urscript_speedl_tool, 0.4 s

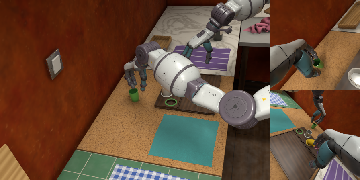R 232 778 1296, 0 100 -1, -100 -1 -8, 70, tips 21 12 153, 34 103 155, 9 103 154. L -79 815 1197, -2 100 1, 73 2 -68, 34, tips 22 -18 153, 34 -79 155, 9 -67 154. Camera 916, -6 58 82, 99 10 0

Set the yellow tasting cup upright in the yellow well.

speedl(in_tool([0.000, 0.000, 0.000, 0.00, 0.00, 0.00]), a=5) # right
rq_move(104) # right
set_thumb([0.000, 0.000, 0.000]) # right
set_index([0.000, 0.000, 0.000]) # right
set_middle([0.000, 0.000, 0.000]) # right
speedl(in_tool([0.078, 0.196, -0.011, 0.01, 0.00, -0.59]), a=5) # left
rq_move(213) # left
set_thumb([0.000, -0.019, 0.001]) # left
set_index([-0.001, 0.012, 0.003]) # left
set_middle([0.000, 0.011, 0.002]) # left
